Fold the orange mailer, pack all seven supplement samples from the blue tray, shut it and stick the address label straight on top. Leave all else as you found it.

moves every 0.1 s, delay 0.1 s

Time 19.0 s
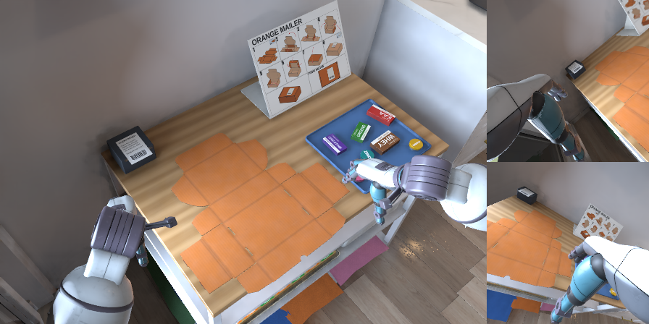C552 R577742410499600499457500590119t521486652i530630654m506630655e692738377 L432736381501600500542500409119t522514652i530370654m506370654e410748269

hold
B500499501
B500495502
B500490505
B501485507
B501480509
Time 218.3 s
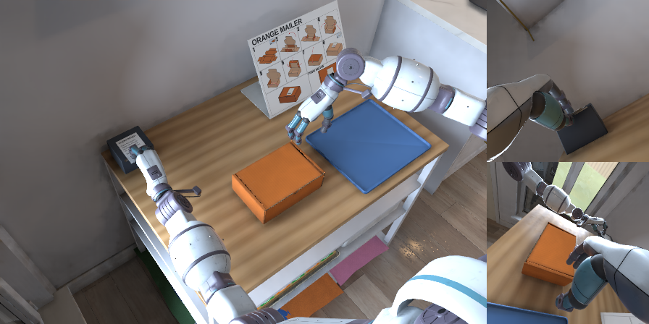C552 R553763484502600497410501457078t521509653i530607654m506607654e677724462 L417777474450553569531585457000t522451654i530430655m506430655e505758326

Lt501486496i499511497
Lt501488496
Li499511496m501505498
Le508505504
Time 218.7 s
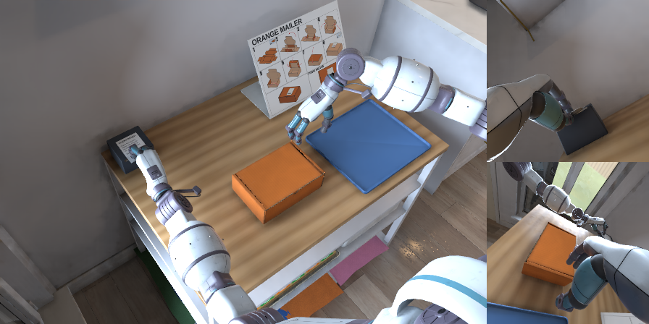C552 R553763484503600497410501457078t521509653i530607654m506607654e677724462 L417777474450553569531585457000t521449653i529431655m506431654e505757326

hold
Le514508508
hold
L500503499e514507508
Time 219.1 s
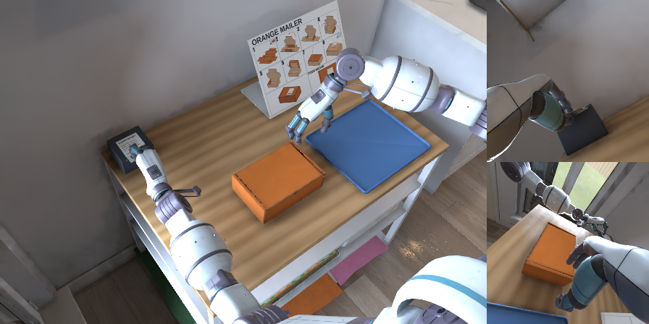C552 R553763484503600497410501457078t521509653i530607654m506607654e677724462 L417777474451553569530585457000t521449653i529431655m506431654e509760328

hold
hold
Le510505506
hold
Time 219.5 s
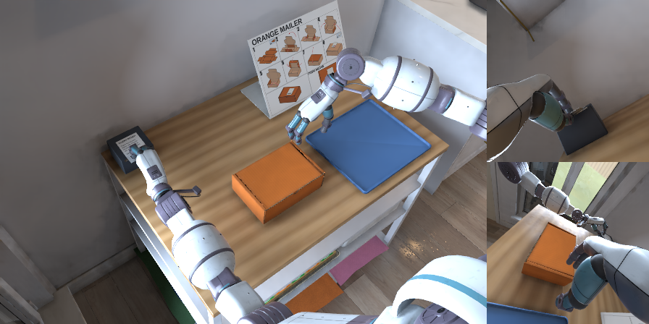C552 R553763484503600497410501457078t521509653i530607654m506607654e677724462 L417777474451552569530585457000t521449653i529431655m506431654e511761329

hold
L500502499499499500500e509503505
Le510504506
L499503499
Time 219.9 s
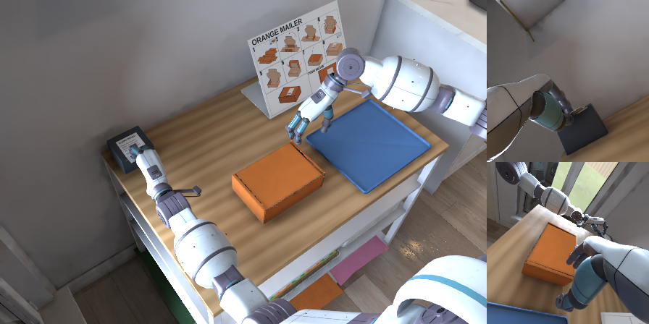C552 R553763484503600497410501457078t521509653i530607654m506607654e677724462 L417777474450552569530585457000t521449653i529431655m506431654e514762331

Le506503504
hold
Le507503504
hold
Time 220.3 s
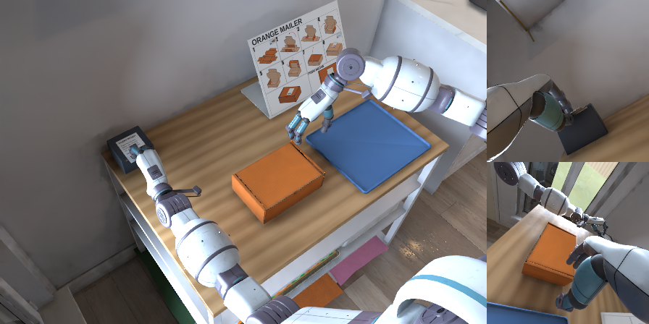C552 R553763484502600497410501457078t521509653i530607654m506607654e677724462 L417777474450552569530585457000t521449653i529431655m506431654e517763333

Le507502504
hold
Le507502505
hold
